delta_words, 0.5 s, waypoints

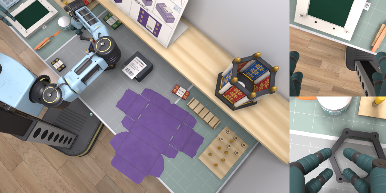R -362 1071 711, -23 96 15, 57 1 82, 16, tips 19 -16 131, 19 16 131, -19 16 131, -19 -16 131. L -744 964 709, 0 100 0, 90 0 -43, 112, tips 19 66 131, 19 -66 131, -19 -66 131, -19 66 131. Base. Camera 1154, 0 96 28, 100 0 0

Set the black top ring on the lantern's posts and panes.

R right 20 down 32 away 28 tipnear 5 ccw 19 tipright 12 open 1t500499500i500501500m500500500r500499500 L right 0 B500500500
